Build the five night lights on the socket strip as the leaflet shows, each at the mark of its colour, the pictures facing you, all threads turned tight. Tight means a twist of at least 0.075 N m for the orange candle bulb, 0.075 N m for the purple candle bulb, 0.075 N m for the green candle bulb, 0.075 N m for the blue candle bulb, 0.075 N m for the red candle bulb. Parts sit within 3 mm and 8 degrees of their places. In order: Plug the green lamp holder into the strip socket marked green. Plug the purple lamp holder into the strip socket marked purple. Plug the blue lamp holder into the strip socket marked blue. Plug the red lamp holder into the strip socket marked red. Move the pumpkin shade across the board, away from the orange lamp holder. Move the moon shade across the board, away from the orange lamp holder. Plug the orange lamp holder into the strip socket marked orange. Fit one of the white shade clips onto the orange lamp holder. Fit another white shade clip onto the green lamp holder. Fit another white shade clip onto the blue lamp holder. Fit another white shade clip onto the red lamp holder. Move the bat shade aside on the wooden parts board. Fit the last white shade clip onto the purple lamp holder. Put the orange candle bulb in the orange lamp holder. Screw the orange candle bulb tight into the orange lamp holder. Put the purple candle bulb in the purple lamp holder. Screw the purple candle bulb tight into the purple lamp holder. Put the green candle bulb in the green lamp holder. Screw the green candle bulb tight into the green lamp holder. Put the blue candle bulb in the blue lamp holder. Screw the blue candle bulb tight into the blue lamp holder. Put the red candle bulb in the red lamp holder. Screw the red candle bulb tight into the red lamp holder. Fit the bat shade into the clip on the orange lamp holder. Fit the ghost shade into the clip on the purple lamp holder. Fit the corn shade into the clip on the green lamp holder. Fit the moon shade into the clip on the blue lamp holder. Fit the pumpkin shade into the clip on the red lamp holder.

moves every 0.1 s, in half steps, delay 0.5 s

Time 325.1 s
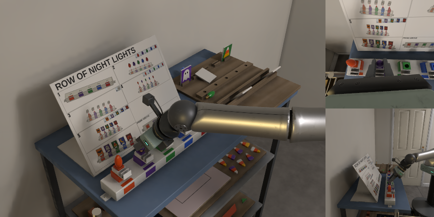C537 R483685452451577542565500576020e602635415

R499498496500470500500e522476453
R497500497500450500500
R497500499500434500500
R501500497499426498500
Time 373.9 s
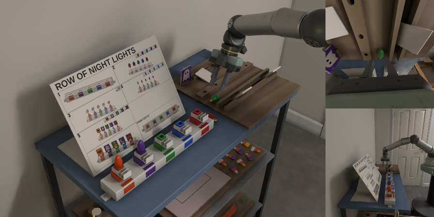C537 R549694537470590468574501433035e604608481

hold
R499506496494502502497
R498514494490506506500e497510510
R497524493487508510500
R494530490485508510500
R494530490484508508500
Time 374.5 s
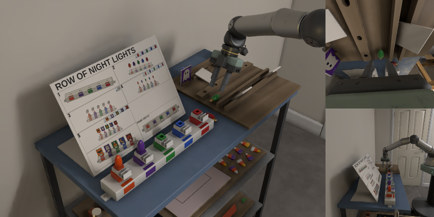C537 R549695537469590468572500431035e605608481

R495526491488506507500
R497518493
R499510496498502501500
R499504498
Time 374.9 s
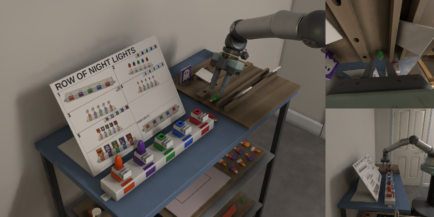C537 R548697537465587464570499429032e604610483

hold
R500500500500500500485
hold
hold
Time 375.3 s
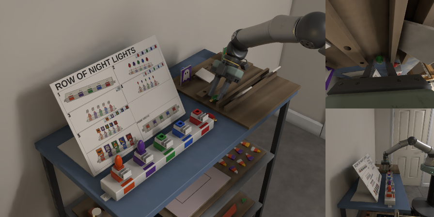C537 R547703534458581458567496426032e604612487

hold
hold
hold
hold
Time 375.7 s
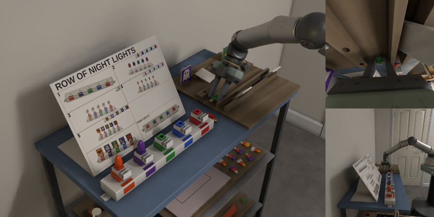C537 R547704534458580458566495425021e604613487

hold
hold
R498492501501498502500
R497482499503494503500
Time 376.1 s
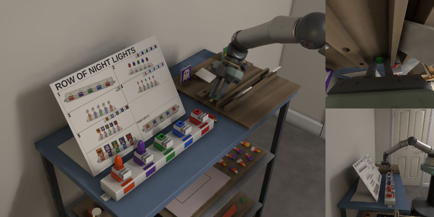C537 R547704534458580458566495425020e604613487

R493470492507486508500
R488462485510476515500
R481456478517464521500e506478483
R476454471521454526500e507476478
R470458460522450530500e507476478
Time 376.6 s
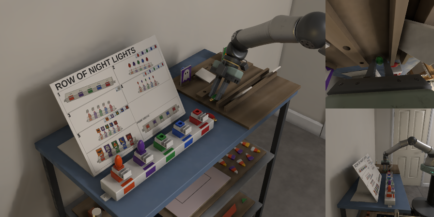C537 R547703534458580458567496426020e604612487

R468462457525448531500
R466468451526448533500
R463472450526448533500
R462474446526450533500
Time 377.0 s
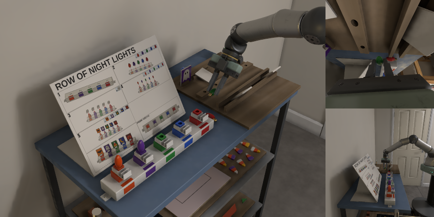C537 R543694530457579457581513443020e606608484

R461476444526450535500e502488471
R460480442526450535500
R459482443526450535500
R460484442527450537500
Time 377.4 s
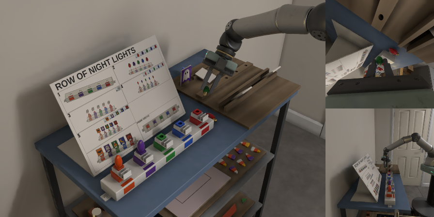C537 R536686520456577454589542484020e607602479

R460486441527450537500
R459488443529452536500
R460490442529452536500e494502474
R460492442529452536500
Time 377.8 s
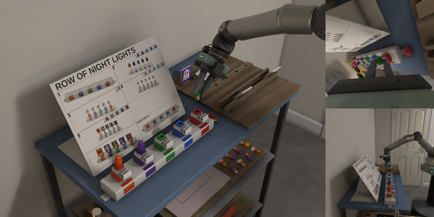C537 R527681508454575452573563527020e608600474

R460494442527452537500
R461496444528454539500
R462498446530454538500
R465500447530454538500
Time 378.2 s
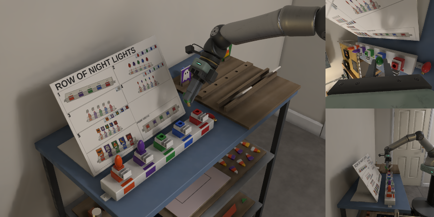C537 R518678495452572450537568563020e608598470

R466504451530454538500
R467506455530456540500e490514485
R471510460530456538500e490516485
R476516466526462535500e488518492
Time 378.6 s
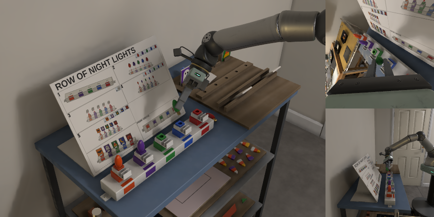C537 R510677482451569447491556582020e607599465

R482518475522468530500
R489514483515478522500
R494512490510486513500
hold
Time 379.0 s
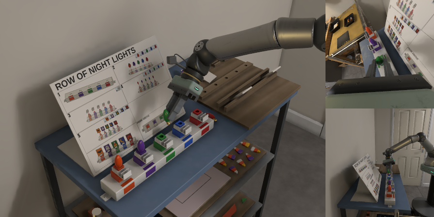C537 R502678471449567446449527582020e605602462

R499502498
R500500500500500500500
hold
hold
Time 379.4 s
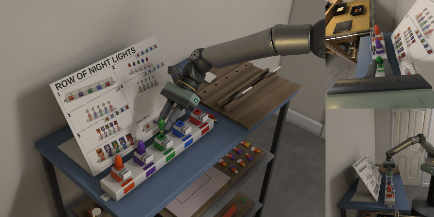C537 R499681466448565444430505571020e603605461

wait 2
R500504500500498500500
R503508501499498498500
R503510501
R500510500498500501500
R500510500
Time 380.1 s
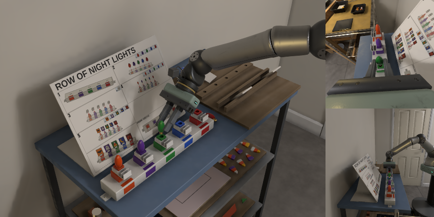C537 R498682466448565444428502569020e602606461

R500510500
R500508500
hold
hold
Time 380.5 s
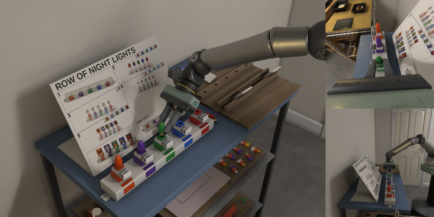C537 R499684466449565443427503569020e602607462

R500502500500500500517
hold
R500500500
hold
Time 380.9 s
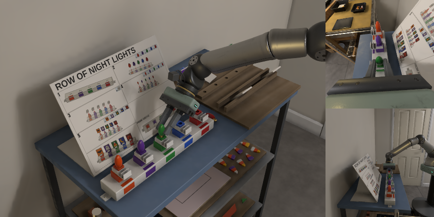C537 R499686466449564443427503569020e601608462

R500498500
R503492503
R504484505
R507474508503498497500
R509464512507496495500
R508456510513490495500
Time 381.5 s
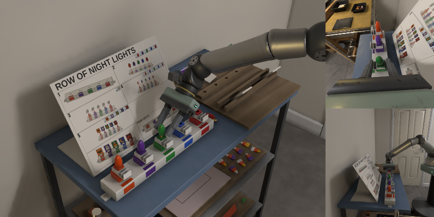C537 R499686466449564443427503569037e601608463

R505458509522484491497
R500468500530476484500
R496482495537470479500
R492504495537468479500
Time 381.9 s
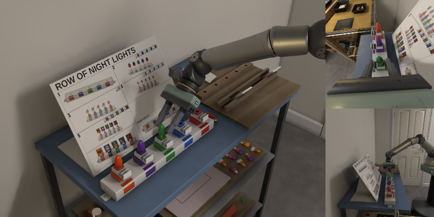C537 R500683467450565443427503568037e602606463

R491520493533468481496
R493534492526476484500
R495540491517484489500
R496540491509490495500
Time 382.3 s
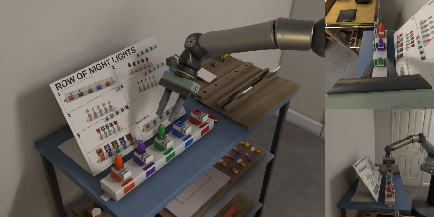C537 R501673468462577449419499559034e603606461

R497536493
R497524493500498500500
R498514494
hold
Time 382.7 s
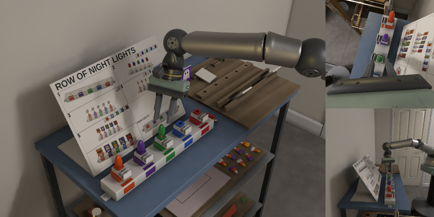C537 R499677467484592465408499539030e595621462

R500502500500500500486
hold
hold
hold
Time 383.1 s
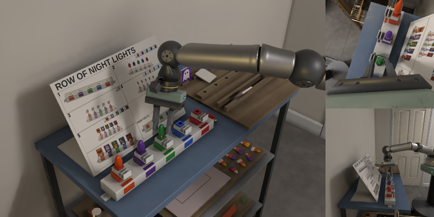C537 R499685465488594468406500534030e593628462

hold
R500500500500500500495
hold
hold
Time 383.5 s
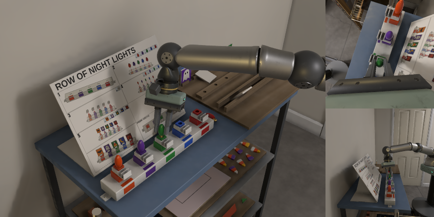C537 R499685465488594468406500534020e593628462

R500500500500512500500
R498500501500526500500e508472465
R497500499500546500500
R496502500500562500500
R498502501501572502500
R499502503502576499500
R499502503502578499500
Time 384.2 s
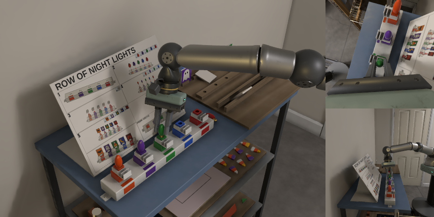C537 R498685465486594469409500540020e594627461

R499502503500578500500e513494439
R499502503500578500500
R499502503499576498500
R499502503500576500500
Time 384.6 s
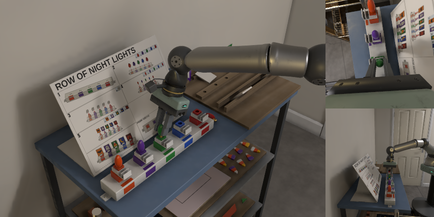C537 R498685465473594479438500579020e597617449

R501502502500578500500e499536453
R501502502500578500500
R501502502500578500500
R501502502500578500500
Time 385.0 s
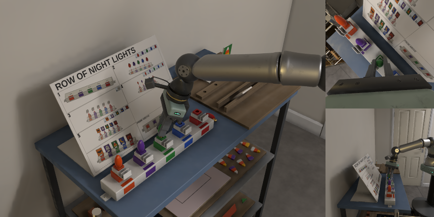C537 R498686466466594498493500600020e601614436

R501502502500576500500
R501502502500574500500
R501502502500568500500
R501502502500552500500
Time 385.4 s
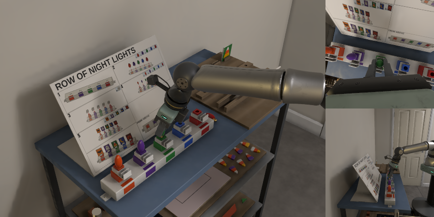C537 R498686466470594517551500586020e601621427

R501502502498534501510
R501502502498518501500
R500502500
hold
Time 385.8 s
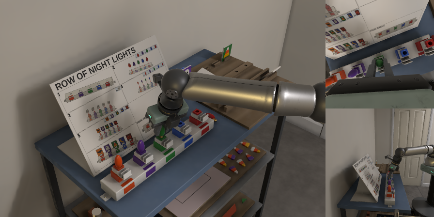C537 R498686467485594531589500545020e597631429

R500500500500496500500
R500500500500486500500
R499500498500472500500e511486461
R497498499500450500500
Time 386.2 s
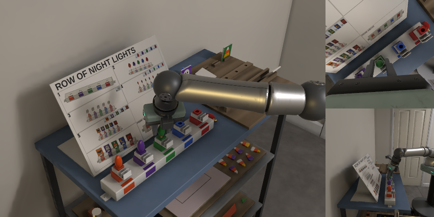C537 R498686467492594534597500524030e593636438

R497498499500430500500
R499498498500418500500e523452461
R499500498500412500500
R499500498502412499500
